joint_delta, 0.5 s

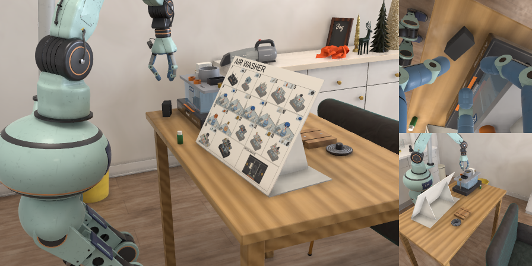R joints -42 20 108 -9 45 55, 331 310 151, 1 0 -100, 99 -11 1, 39, tips 0 -28 146, 24 14 146, -24 14 146. Torso joints 259. Base. Camera -34 -1283 496, 28 90 -34, 95 -31 -4

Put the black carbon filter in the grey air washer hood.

R502556524488420385499t500500500i500500500m500499500
